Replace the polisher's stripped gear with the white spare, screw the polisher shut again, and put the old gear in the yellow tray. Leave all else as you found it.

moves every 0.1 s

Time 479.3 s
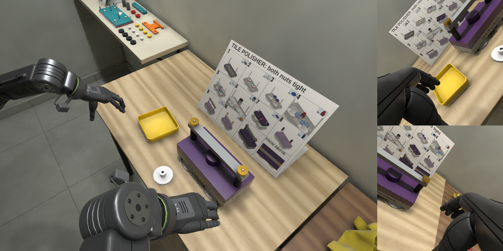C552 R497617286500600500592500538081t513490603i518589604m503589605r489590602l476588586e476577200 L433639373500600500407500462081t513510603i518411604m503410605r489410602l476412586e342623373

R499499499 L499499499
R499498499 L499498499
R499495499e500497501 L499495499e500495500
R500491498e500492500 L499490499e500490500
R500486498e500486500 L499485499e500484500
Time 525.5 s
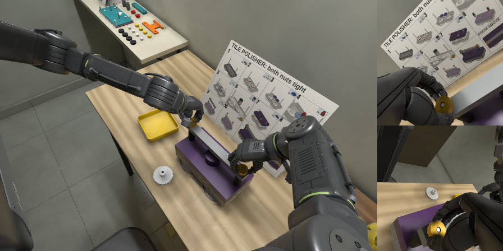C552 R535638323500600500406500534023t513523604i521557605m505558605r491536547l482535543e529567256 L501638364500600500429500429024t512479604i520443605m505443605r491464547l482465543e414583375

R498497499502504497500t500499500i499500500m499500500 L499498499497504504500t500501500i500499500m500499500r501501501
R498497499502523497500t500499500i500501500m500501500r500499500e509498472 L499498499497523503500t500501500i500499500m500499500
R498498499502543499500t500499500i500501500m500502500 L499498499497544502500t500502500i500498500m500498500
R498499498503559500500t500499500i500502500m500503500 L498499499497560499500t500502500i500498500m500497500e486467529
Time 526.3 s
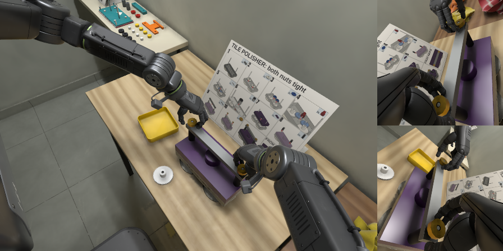C552 R535638322503600498476502597036t513515604i520564606m505563605r492534551l482534546e533565234 L500638363494600498403494522037t512485604i520436606m505435605r491466551l482466546e412568386

R496497501505562502500r500500502l501498503e478534474 L502496504497561496500m500501500r500501503l501502503
R499497501505564500500i500499500r500500502l501499502 L502496503496563496500t501500500
R501497501505567500500l501499502 L502496500496567496500l501501502
R502497500504571499500r500500502e465545509 L501496498495570496500r500500502l500500501
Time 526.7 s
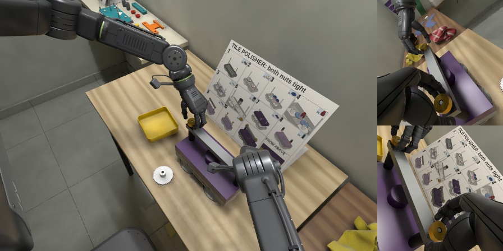C552 R534638323501600500542500591036t513515604i520564606m505564605r492534553l482532549e525576227 L501638365495600500439497579037t513485604i520436606m505436605r492467554l482468549e421565386

R502498500504572499500r500500502l500500501e466539522 L501497496494571497500
R502498499503560498500 L501497496495558498500l500500501
R501498499502539498500 L500497497496537499500l500499501
Rl500500501
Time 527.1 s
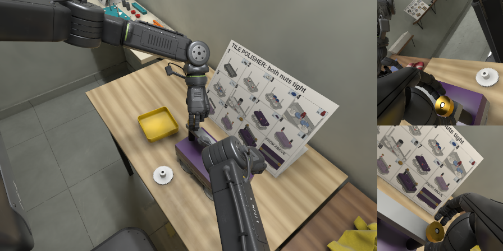C552 R535638323502600502586497552036t513515604i520564606m505564605r492534555l482532549e516587233 L501638364497600497492503600036t513485604i520436606m505436605r492467555l482467550e436566379

R499499498500508499500
hold
L499499499
Ri500499500 Li500502500m500501500
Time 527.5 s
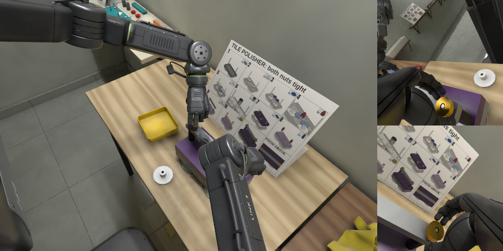C552 R535637323503600502588497548036t513515604i520564606m505564605r492534555l482532550e515588234 L501637364496600497495503600036t513485604i520436606m505437605r492467555l482467550e437566378

R500500500499500501500t500505500i500494500m500495500 L500500499501501499500t500495500i500506500m500505500
R500500500498500502500 L499500499503501497500i500506500m500505500
R500500500i500495500 L498500499503501496500i500505500m500505500e495497505
R499500500499500502500t500504500i500497500m500496500 L498500500t500496500m500503500
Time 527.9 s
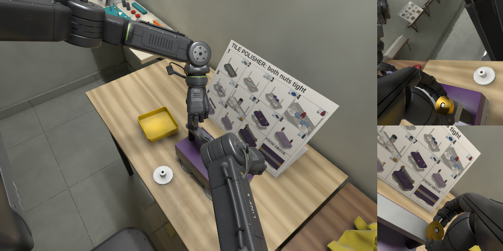C552 R535638323501600500588499548027t513519604i520558606m505559605r492534555l482532550e515587235 L501638364499600499496501600027t513481605i520442606m505442605r492467555l482467550e436566379

R499500500499487501500t500510498i499494499m500495499 L498500500501486498500t501484496i499510497m500508497l500500499
R499500500499466501500t503530488i498484494m500486494r500500498l500501498 L499500500501465499500t503467487i498518494m499516493r500500498l500500498
R499500500500447500500t506544475i497475489m499479489l501500498e527471478 L499500500501446500500t505460479i497523491m499520490l501500498e455499521
R499499499500436500500t505540478i497477490m499482491r500500497l501500498 L499499500500436500500t504466484i498519493m499517492r500500497l501500498
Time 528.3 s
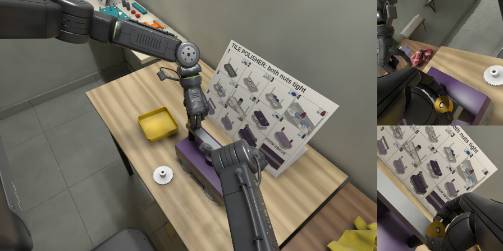C552 R534638323500600499565501576020t513523604i520556605m502555604r492534553l482533548e519584231 L501638364499600502461498592021t513477604i518444605m505443605r492467553l482467548e429566383

R499499499501434501500t505538480i497477491m500482492l501500498 L499499500500434499500t503470488i499518494m500516494l501499498
R501499499501437501500t503532485i499480493m503485494r500500498 L499500501499436498500t502476491i500515495m500513495r500500498
R501499499501441501500t500526490i502482495m503488496r500500498l500500498 L498500500499439498500t501483495i498511497m500510497r500500498l500500498
R501499499501443501500t498520493i501485496m503490497r500500498l500500498 L498499499498442498500t501488497i498509498m499507498r500500498l500500498
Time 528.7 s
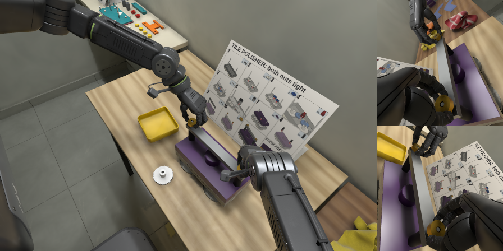C552 R535638323500600498502502600021t514523604i520558605m504557605r492534551l483533546e529571229 L501638364498600502411497546022t513478604i521444605m505443605r492467551l482466546e417563388

R501499500501443500500t497513497i499489498m501493498r500500498 L498499499499442497500t500493498i498507498m500505499r500500498
R500499500501440500500t498508498i499492498m501495498r500500498l500500498 L499500499499439497500t501495499i498505499m500504499r500499498l500500498
R500499500501435501500t498505499i499493499m501497499r500500498 L499500500501434497500t502497499m500504499l500499499
R499499499501431502500t498504499i499495499m501498500r499501498l500501499 L500499501501430498500m500506499
